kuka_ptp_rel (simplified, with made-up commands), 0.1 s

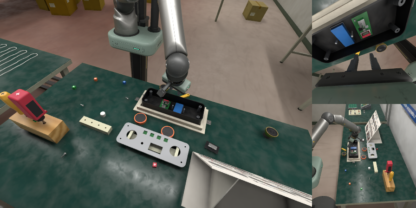R joints -53 55 -15 79 32 72 43, 384 432 88, -46 1 -89, -27 -95 13, 34. Torso joints 543. Base. Camera 888 486 550, -63 -18 -76, -34 94 6

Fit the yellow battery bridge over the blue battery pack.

PTP_REL {A1 -4.53, A2 -1.51, A3 -1.95, A4 3.44, A5 -0.04, A6 -5.47, A7 6.15}
GRIP(34.3)
